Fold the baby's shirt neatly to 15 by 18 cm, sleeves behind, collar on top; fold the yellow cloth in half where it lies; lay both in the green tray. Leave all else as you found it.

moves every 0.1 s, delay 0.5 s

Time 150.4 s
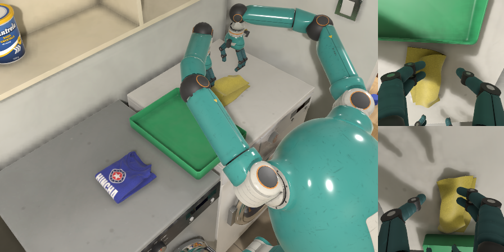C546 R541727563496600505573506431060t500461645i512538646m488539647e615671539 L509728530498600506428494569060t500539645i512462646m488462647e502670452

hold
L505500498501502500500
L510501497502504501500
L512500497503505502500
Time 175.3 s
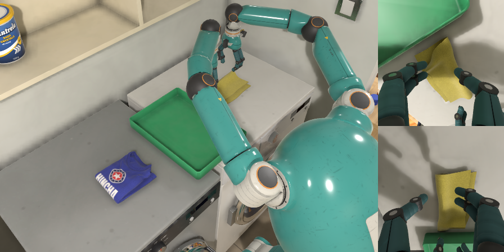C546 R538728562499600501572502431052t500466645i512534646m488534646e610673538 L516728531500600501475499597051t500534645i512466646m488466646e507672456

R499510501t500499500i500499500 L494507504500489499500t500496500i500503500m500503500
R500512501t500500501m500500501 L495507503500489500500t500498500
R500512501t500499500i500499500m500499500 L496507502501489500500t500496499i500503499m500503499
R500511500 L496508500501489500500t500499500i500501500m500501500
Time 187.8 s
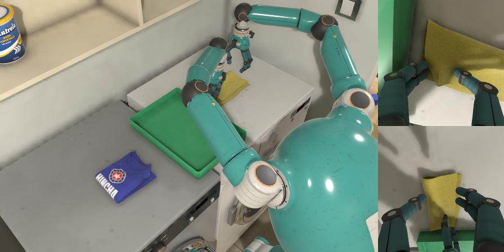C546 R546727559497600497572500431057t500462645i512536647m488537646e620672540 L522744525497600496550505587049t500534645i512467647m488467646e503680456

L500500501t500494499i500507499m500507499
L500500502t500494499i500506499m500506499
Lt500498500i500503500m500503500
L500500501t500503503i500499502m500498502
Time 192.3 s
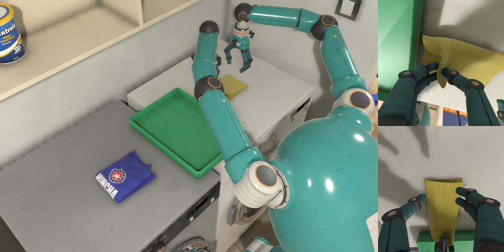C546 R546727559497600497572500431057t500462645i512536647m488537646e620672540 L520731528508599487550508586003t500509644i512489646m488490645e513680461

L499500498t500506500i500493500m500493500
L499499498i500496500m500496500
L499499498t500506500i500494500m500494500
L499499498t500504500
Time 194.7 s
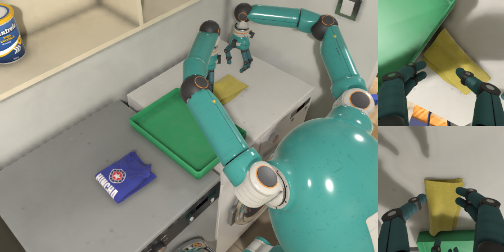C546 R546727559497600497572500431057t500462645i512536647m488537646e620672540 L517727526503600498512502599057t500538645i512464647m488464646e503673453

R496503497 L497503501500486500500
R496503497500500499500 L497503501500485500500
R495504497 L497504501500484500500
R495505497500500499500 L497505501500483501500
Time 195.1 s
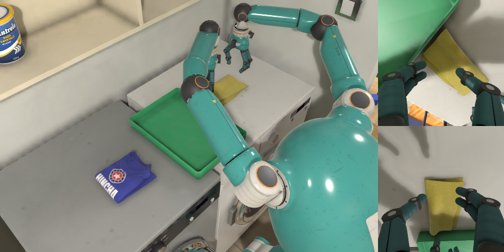C546 R546727559497600497572500431057t500462645i512536647m488537646e619672540 L517727526503600498505502600057t500538645i512464647m488464646e503673453

R496506497 L497506501500483501500
R497506497500500499500 L498507502500483500500
R497507498501500498500 L498508501500482500500e501498500
R497508498 L498508500500481500500e500498500
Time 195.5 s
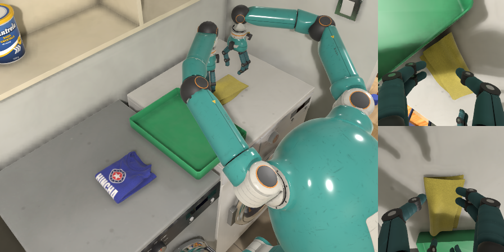C546 R544728557498600497572499430057t500462645i512536647m488537646e617673540 L516728526504600498484502599057t500538645i512464647m488464646e502673453

R497507498500501499500 L499507500500482500500
R498507499 L499508501500485500500
R499509500 L499509501500490500500
R499509500 L499510500500494500500
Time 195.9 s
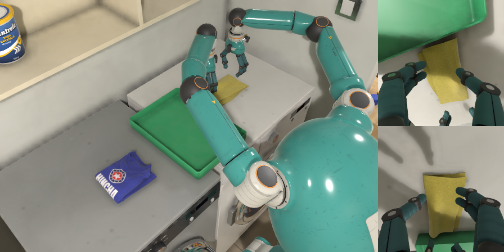C546 R542730556499600497572498430057t500462645i512536647m488537646e615674540 L514730527503600499459502591057t500538645i512464647m488464646e502674453

R499509499 L499511500500497500500
R499509499e499500500 L500511500500497500500
R500510500 L500511500500497500500
R500509500 L500511500500498500500
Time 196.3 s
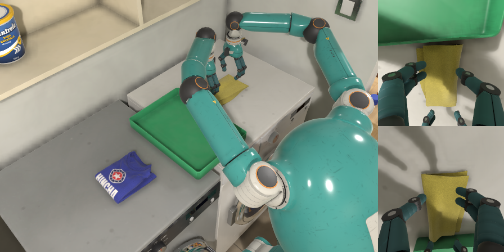C546 R541733555501600497571497430057t500462645i512536647m488537646e613675540 L514734527503600499438502578057t500538645i512464647m488464646e502674453

R500509501 L500510500500498500500
R499507500 L500509500500498500500
R499504500
hold
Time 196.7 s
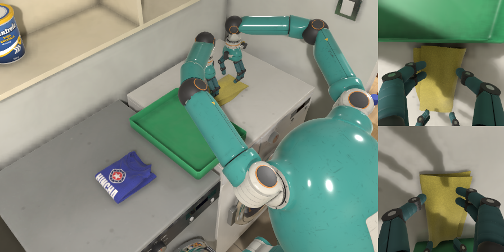C546 R540738555501600497571497430057t500462645i512536647m488537646e612676540 L513739527503600499431503572057t500538645i512464647m488464646e501675453

R500500500 L500500500
hold
hold
R500502500 L500501500
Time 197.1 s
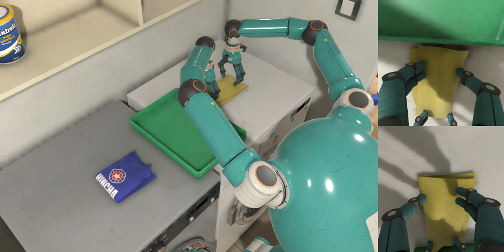C546 R540741555501600497571497430057t500462645i512536647m488537646e612678541 L513743527503600500428502570057t500538645i512464647m488464646e500677453

R500503500 L500503500
R500504500 L500504500
R500504500 L500504501
R500504500 L500504501i500499500
R500505500 L500504500
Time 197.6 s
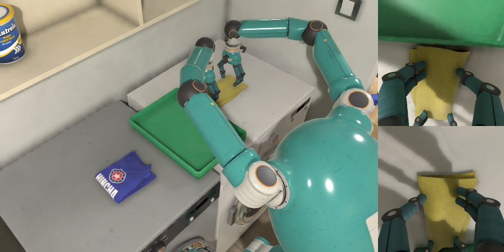C546 R540742555501600498571497430057t500462645i512536647m488537646e612678541 L513744527503600500428502569057t500538645i512464647m488464646e500677453

R500505500
hold
L500504501m500499501
Rt500499500i500501501m500501501
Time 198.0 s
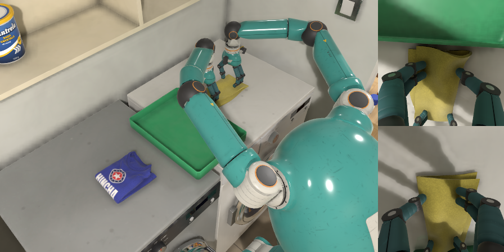C546 R540743555501600497571498430057t500462645i512536646m488537646e612679541 L513745527503600500428503569057t500538645i512464647m488463646e500678453

L500504500
hold
Ri500502500
Li500498501
Rt500501500i500499500m500500501 Li500499500m500500501
Rt500505500i500496500m500496500 Lt500494500i500504500m500504500
Rt500511498i500492499m500492499 Lt500489498i500508499m500509498
R500505500t500513497i500489498m500489498 Lt500485497i500511499m500512498
R500505501t500511498i500490499m500489499 Lt500488498i500511499m500511499
Rt500506500m500493500 L499504501
Rt500502500i500496500 Lt500498500
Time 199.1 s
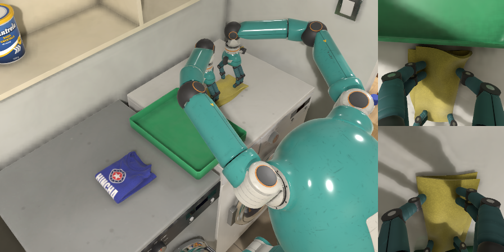C546 R540744555501600497571497430057t500462645i512536646m488536647e612679541 L513745527503600500428503569057t500538645i512464646m488463647e500678453

Rt500501501m500496500 L499505501t500500501i500504500m500503500
Rt500500501i500497501
Rt500499501i500499501m500497500 Lt500502501i500501501m500501501
Rt500497501i500501501m500500501 Lt500505501i500498501m500497501
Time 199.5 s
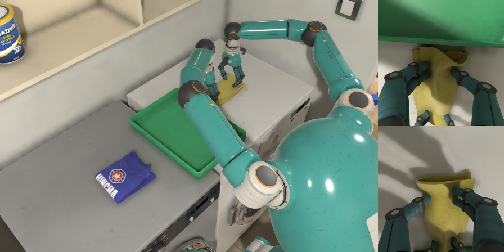C546 R540744555501600497571497430041t500472643i512530645m488530645e612679541 L514745527503600499428503569039t500527644i512470646m488471645e500678453

Rt500495500i500503500m500502500 Lt500507501i500496501m500495501
Li500496501
Rt500495500i500503500 L499505501t500507502i500496501m500495501
Rt500498501i500501501m500501501 Lt500504502i500498501m500497501
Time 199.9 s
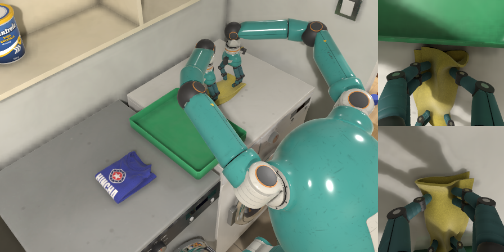C546 R540744555501600497571497430038t500473645i512528646m488529646e612679541 L514745527503600500428503569034t500525644i512473645m488474646e500678453

Rt500504500i500497500m500497500 Lt500503501
Rt500510498i500493499m500493499 L499505500
Rt500516496i500489498m500488498 Li500498501
Rt500515496i500488498m500488498 Lt500501501m500499501
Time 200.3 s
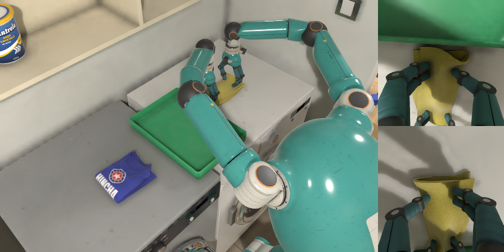C546 R540744555501600497571497430043t500470645i512529646m488531646e612679541 L514745527503600500428503569040t500529645i512471646m488472646e500678453

R500505501i500489498m500490498 L499504500t500494499i500504500m500505500
Rt500507499i500492499m500495500 Lt500487497i500510498m500510498
Rt500503500i500495500m500499501 Lt500483495i500513497m500513497
R501505500t500502500i500496500 Lt500486496i500512497m500512497
Rt500500501i500497500m500501501 L499504501t500493499i500508499m500508499
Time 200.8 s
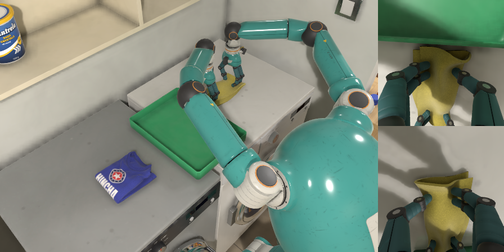C546 R540744555501600497571498430034t500475644i512527646m488527645e612679541 L514745527503600500428502569042t500530645i512471646m488471646e500678453

Rt500497501i500500501m500504501 L499504501t500499501i500504500m500504500
Rt500495502i500502501m500505502 L500504501t500501502i500501501m500501501
R501505501t500495501i500503501m500506501 Lt500502502i500500501m500500501
Rm500506502 L499505501t500503502
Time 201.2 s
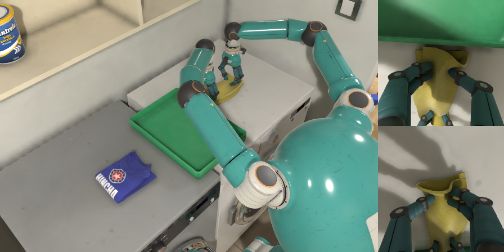C546 R540744555501600497571498430024t500480643i512523645m488520645e612679541 L514745527503600500428503569030t500523644i512475646m488476646e500678453

Rt500499501i500501501m500503502
Rt500503500i500498500m500499501 Lt500504501i500498501m500498501
Rt500508498i500495499m500496499 Lt500506502i500496502m500496501
Rt500510497i500493498m500494498 Lt500508502i500495502m500495501
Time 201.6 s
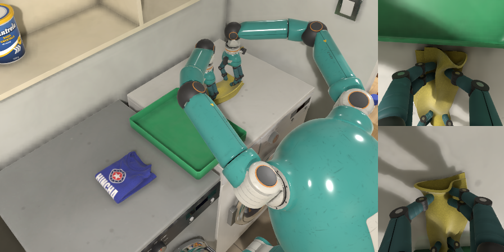C546 R540744555501600498571498430027t500477645i512523646m488520645e612679541 L514745527503600500428502569015t500515643i512482644m488483645e500678453

Rt500506498i500495499m500496499 L500504500t500508502i500495502m500494501
Rt500503499i500497500m500498500 L500505500t500509502i500494502m500494502
Rt500501500i500498500m500500501 Lt500508502m500494502
Rt500500501i500499501 Li500494501
Rt500502500i500498500 L500505500t500503501i500497501m500498501
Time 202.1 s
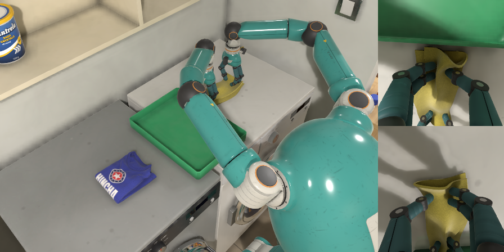C546 R540744555501600498571498430028t500477645i512523646m488520646e612679541 L514745527503600500428502569016t500516644i512482645m488483645e500678454

Rt500507498i500494499m500496499 Lt500497500i500502500m500502500
Rt500510497i500491498m500493498 Lt500492498i500505499m500506499
Ri500492498m500494498 Lt500489496i500508498m500508497
Rt500508498m500495499 Lt500491497m500507498
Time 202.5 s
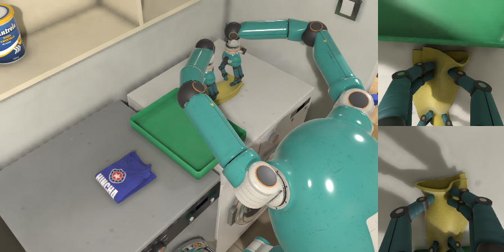C546 R540744555501600497571498430025t500479644i512522646m488519645e612679541 L513745527503600500428502569026t500522645i512480646m488479646e500678453

Rt500505498i500495499m500499500 L499504500t500497500i500503500m500503500
Rt500503500i500496500m500501501 Lt500500501i500501501m500501501
Rt500502500i500498500m500502501 Lt500501501m500500501
Rt500501500 Lt500501501
Rt500502500 L499504501t500501501
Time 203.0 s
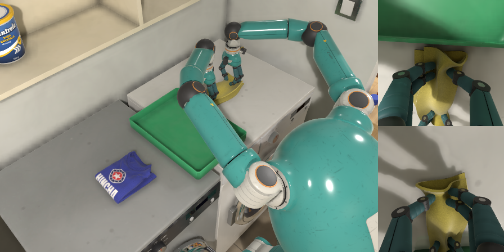C546 R540744555501600498571498430020t500481644i512521645m488515645e612679541 L514745527503600500428502569018t500517644i512483645m488482645e500678453

Rt500506498i500495499m500499500 Lt500502501i500499501m500499501
Rt500510497i500492498m500496499 Lt500503501i500498501
Rt500515494i500488496m500492497 L499505500t500498500i500502500m500502500
Rt500515494i500487496m500491497 Lt500494498i500505498m500506498
Lt500491497i500507498m500507498
Rt500511496i500492499m500491498 Lt500490496i500508497m500508497
Rt500507498i500495500m500492498 Lt500488495i500510497m500510497
R500504501t500506499i500496500 Lt500489496i500509497m500509497
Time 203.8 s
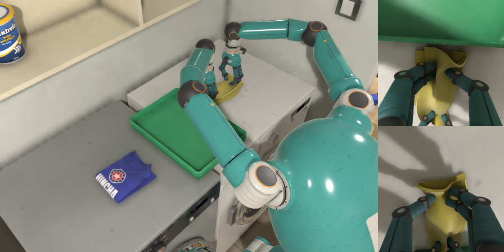C546 R540744555501600498571498430019t500481644i512520646m488515645e612679541 L514745527503600500428502569016t500517644i512483646m488483646e500678454

Rt500504500i500497500m500496500 Lt500491497
Rt500501501i500499501m500499501 Lt500492497i500506499m500507498
R501505500t500499501i500501501m500500501 L499505500t500494498i500505499m500506498
R501505500500500499500t500500501i500500501m500499501 Lt500492497i500506499m500507498
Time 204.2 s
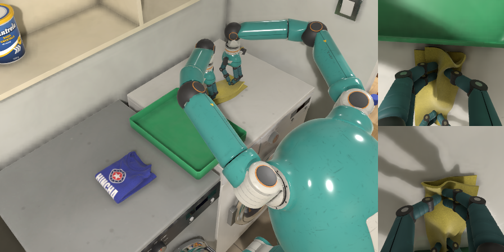C546 R540744555501600497571498430000t500493640i512509642m488509643e612679541 L514745527503600500428502569008t500512643i512487645m488487645e500678453

Rt500506498i500495499m500495499 Lt500490496i500508498m500509497
Rt500509496i500493498m500493498
Rt500510495i500493497m500492497 Lt500489495i500509497m500510497
Rt500509496i500493498
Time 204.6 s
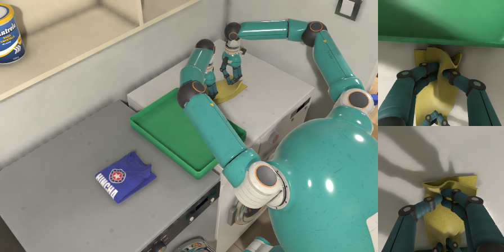C546 R540744555501600498571498430000t500494642i512508644m488507644e612679541 L514745527503600500428502569004t500510643i512489644m488488645e500678453

hold
Rt500506498
R500505502i500495498m500495498 L499505501
Rt500507497i500494498 Lt500488495m500510496
Rm500494498
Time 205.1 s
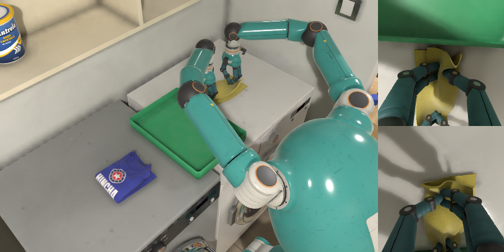C546 R540744555501600498571498430000t500495642i512506644m488505644e612679541 L514745527503600500428502569004t500510643i512490645m488489645e500678453

hold
Li500509497
hold
hold
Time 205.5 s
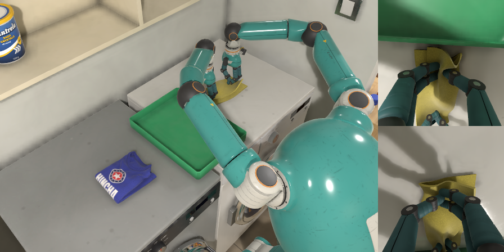C546 R540745555501600498571498430000t500499641i512504643m488502643e612679541 L514745527503600500428502569004t500511643i512490644m488489645e500678453

R500502502t500505498i500495499m500495499 L499502500t500490496i500508498m500509497
R500498502t500498501i500501501m500501501 L499498501499500500500t500497499i500501500m500502499
R499496502t500485504i500512503m500513503 L499496501t500506501i500494501m500495501
R499495501500500499500t500488504i500508503m500510503 L499495500t500508502i500492501m500493501
R500495500t500482503i500517502m500519502 L499494500t500513502i500488501m500489501
R500496500t500494501i500507501m500507501 L499495500499500499500t500507501i500494501m500494501
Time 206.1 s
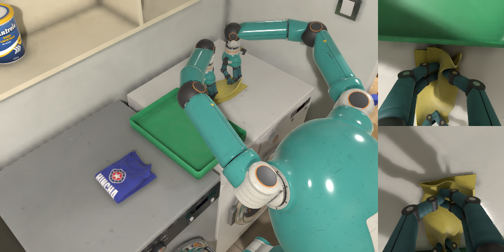C546 R540745555501600498571497430000t500499641i512504643m488502643e612679541 L514745527503600500428502569004t500510643i512490645m488489645e500678454

R499497501t500490500i500510500m500510500 L500497501t500506500i500494500m500494500
R499497501499499499500t500496500i500503500m500503500 L499498501t500504500i500496500m500496500
R499497500t500492500i500507500m500507500 L499497501t500505500i500495500m500495500
R499497500t500496500i500503500m500503500 L499497501499500500500t500504500i500496500m500496500
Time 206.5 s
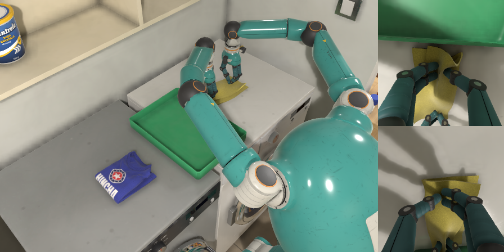C546 R540743555502600497571497430000t500492643i512509645m488508645e612679541 L513744527503600499428503569009t500513644i512487645m488487646e500678454

R500497501t500494500i500506500m500506500 L500497500t500504500i500496500m500496500
R500497501m500504500 L500498500t500504500i500496500m500496500
R499497501t500495500i500506500m500506500 L499497501t500504500i500496500m500496500
R498497501499500499500i500504500m500504500 L499497501t500504500i500496500m500496500
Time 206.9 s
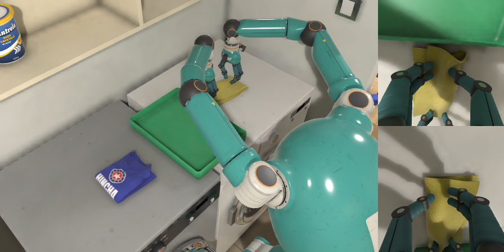C546 R540741556503600497572496430026t500478645i512521647m488521647e611678540 L513742527504600498428504569029t500524645i512478646m488478647e501678454

R499497501t500495500i500505500m500505500 L499497501499500500500t500504500i500496500m500496500
R499497501 L499497501t500504500i500496500m500496500
R499496501t500495500i500505500m500505500 L499498501t500504500i500495500m500496500
R499497501 L499498500500500499500t500504500m500496500
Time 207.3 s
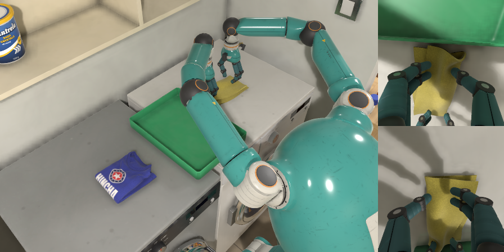C546 R540740556503600497572495430038t500472645i512527647m488527647e610678540 L513741527504600497428505569039t500529645i512473646m488473647e502678455

R499498501t500495500i500505500m500505500 L499498500499500499500t500504500i500495500m500495500
R499499500500500499500 Lt500504500
R499499500t500495500i500505500m500505500 L500500501t500504500i500495500m500495500
R499500501 L499500501t500504500m500496500
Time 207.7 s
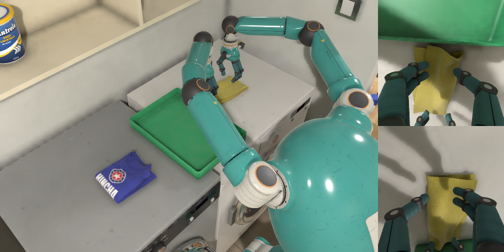C546 R539738556504600496572494430048t500467645i512532647m488532647e609678540 L512739528504600496428506569048t500533645i512468646m488468647e503678455

R500500501499500500500t500496500i500505500m500505500 Lt500504500i500496500m500495500
R500501501t500496500 L500500501499500500500t500504500i500496500
R500500501500500499500t500496500i500504500m500505500 L500500501t500504500i500495500m500496500
Rt500496500i500504500 Lt500504500m500496500
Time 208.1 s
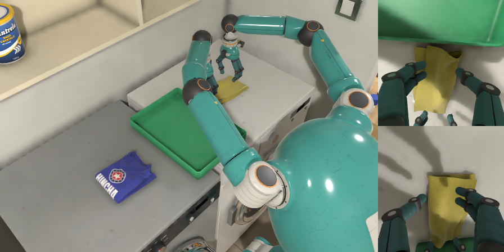C546 R539737557505600496572494430058t500462645i512537647m488537647e608678539 L512738528505600495428507569057t500538645i512463646m488463647e504678456

R499500500t500496500i500505500m500505500 L499500500t500504500i500496500m500495500
Rm500503500 L499500500499500499500t500503500i500497500
Rt500498500 Lm500498500
L500500500500500500500
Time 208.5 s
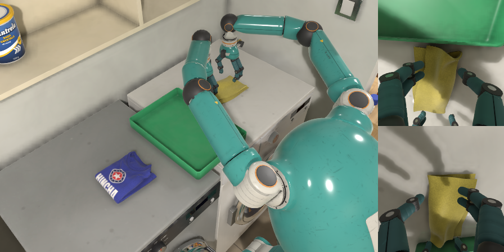C546 R538737557505600495572493431067t500457645i512542647m488541647e607678539 L511738528505600495428507569067t500543645i512459646m488458647e504678456

L500500500
hold
hold
R500501500499500500500 L498500503
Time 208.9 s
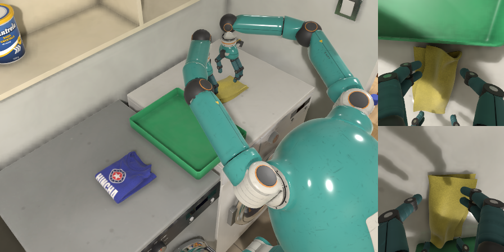C546 R538737557506600495572492431076t500453645i512546647m488546647e607678539 L511738528506600494428508569076t500547645i512454646m488454647e505679457

R499501498 L495499505501500501500
L494499506502500502500
R499500497 L493499506502499502500
R499501497 L493499506502499502500
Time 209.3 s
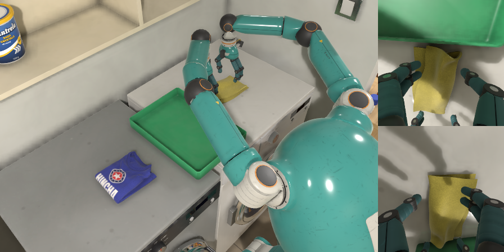C546 R538737557506600495572492430077t500452645i512547647m488546647e607678539 L511738528506600494428508569077t500548645i512453646m488453647e505679457

R499502497 L494499506502500502500
R499502497 L494500506502500502500
R500502498 L495500506502500502500
R500502498 L496500504502500502500
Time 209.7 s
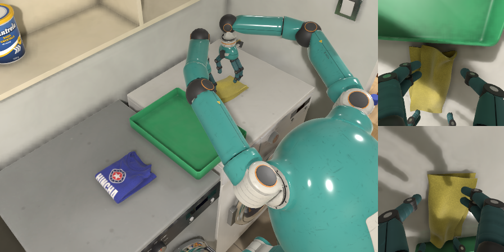C546 R538737556506600494571492431077t500452645i512547647m488546647e606678539 L509738530504600495428506569077t500548645i512453646m488453647e506680458

R500502498 L497500503502500502500
R499502499 L498502501
R500502499 L499505500
R500503499 L500508500
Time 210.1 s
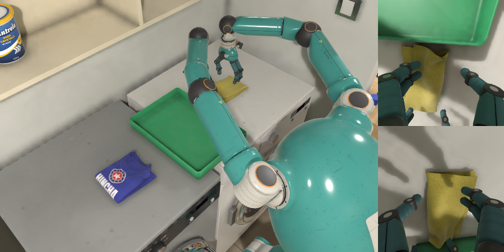C546 R538738555506600494572492431077t500452645i512547647m488546647e606678539 L506738533501600499427502569077t500548645i512453646m488453647e508680459

R500503500 L500510500500500499500
R500503500 L500510500499500499500
R500503500 L501508499499500499500
R500503500 L504506497498500498500
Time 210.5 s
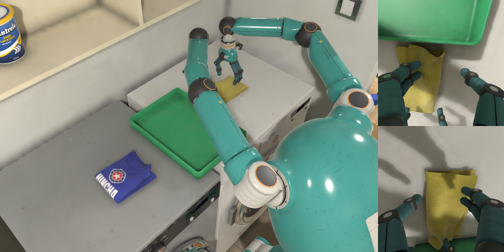C546 R537739554506600494572492431077t500452645i512547647m488546647e606679539 L505738534499600501428499569077t500548645i512453646m488453647e508680459

R500503499 L505504495498500498500
R500503499 L506503494498500498500
R500503500 L505502494
R500503500 L505502495499500499500
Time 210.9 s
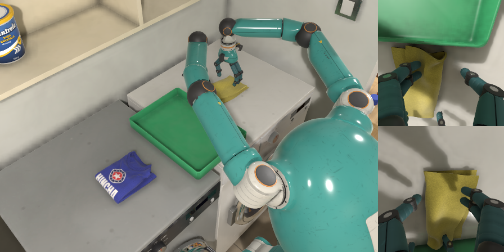C546 R538740554506600494572492431077t500452645i512547647m488546647e607679539 L505742534500600500428500569077t500548645i512453646m488453647e507682459

R500503500 L504501496498500498500
R500502500e498497499 L504500496
R500502500 L504501497499500499500
L502500498499500499500
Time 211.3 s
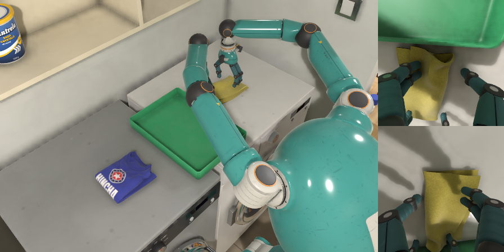C546 R538741554506600494572492431077t500452645i512547647m488546647e607680540 L507744532503600497428504569077t500548645i512453646m488453647e506683459

hold
hold
hold
hold
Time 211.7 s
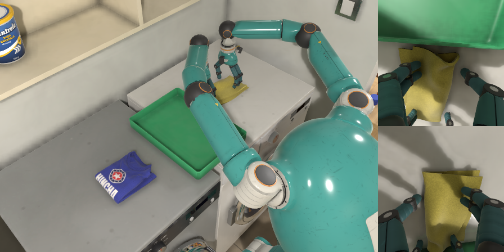C546 R538743554506600494572492431077t500452645i512547647m488546647e607680540 L509745530505600495428507569077t500548645i512453646m488453647e505683458

hold
R500502500 L500502500
R500504500 L501503500
R500504500 L500504500
R500504500 L500504500
R500504500 L500505500
R501504500i500500499
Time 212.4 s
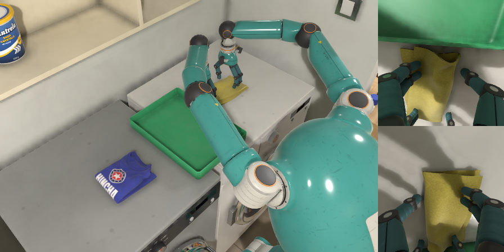C546 R538743554506600494572492431077t500452645i512547647m488546647e607680540 L510745530506600494428508569077t500548645i512453646m488453647e505683458

L500504500
R500505500m500501500 Li500499501m500499500
hold
hold
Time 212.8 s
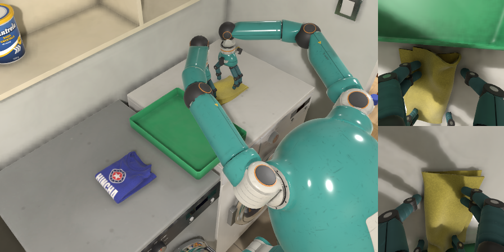C546 R538744554506600494571492431078t500452645i512547647m488547647e606680540 L510746530506600495428508569077t500548645i512453646m488453647e505683458

R501504499t500502501i500497501m500498500 L501504500t500497500i500502500m500502500
R502504499t500507500i500493501m500494500 L501505499500500500500t500492500i500506500m500506500
R502504498t500513500i500490501m500491500 L502504498499500499500t500487500i500509500m500509500
R502504498t500519498i500486499m500487499 L502504498t500481498i500514499m500514499
R502504499t500517498i500485499m500486499 L501505499i500513499m500513499
R502504499t500514497i500485498m500486498 L501504499i500511499m500510499
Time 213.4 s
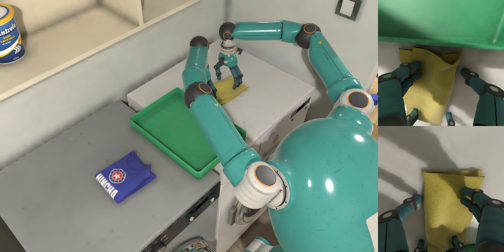C546 R538744554505600495571492430078t500452645i512547646m488547647e607680540 L510746530506600494428508569077t500548645i512454647m488453646e505684458

R502504499t500508499i500488499m500489499 L501504499t500498500i500506500m500506500
R502504500t500503500i500492500m500492500 L501504499t500504501i500501501m500501501
R502504500t500500501i500496501m500496501 Lt500506502i500498501m500498501
R501504500t500495501i500502501m500501501 L501504499t500506501i500497501m500497501
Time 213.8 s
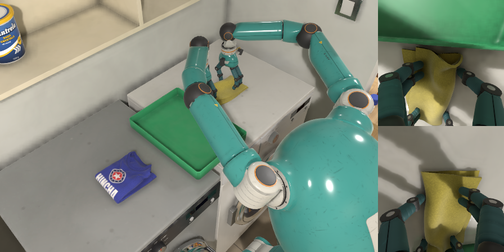C546 R538744553506600494572492431066t500459645i512542647m488542646e607680540 L511746529507600494428509568064t500540645i512458647m488458646e504683458

R502504500t500493502i500505501m500504501 Lt500502501i500499501m500499501
R502504499t500492501i500506501m500505501 L501505498
R503504499t500496501i500504501m500503501 L502504498t500498500i500501501m500501501
R503504499i500503502 L502504498t500490498i500506499m500506499
